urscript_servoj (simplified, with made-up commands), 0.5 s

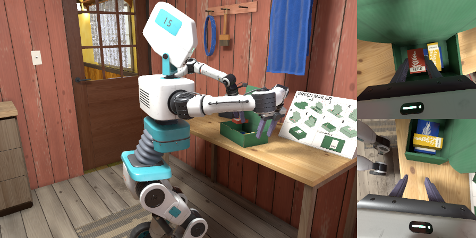R joints 102 48 -103 89 -66 74 -53, 510 -192 860, 0 34 -94, 100 0 0, 58. L joints 112 20 -110 95 -90 70 75, 537 61 872, 34 0 -94, 0 -100 0, 53. Torso joints 251. Base. Camera -404 -1256 1357, 36 89 -29, 92 -38 -1
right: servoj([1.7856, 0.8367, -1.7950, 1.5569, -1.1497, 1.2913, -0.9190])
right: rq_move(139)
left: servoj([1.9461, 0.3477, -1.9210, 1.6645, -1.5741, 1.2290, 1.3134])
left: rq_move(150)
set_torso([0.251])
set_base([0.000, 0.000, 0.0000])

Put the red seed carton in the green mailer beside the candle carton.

left: servoj([1.8358, 0.3243, -2.0054, 1.6699, -1.7047, 1.1196, 1.3919])
left: rq_move(167)
set_base([0.000, 0.000, 0.0002])
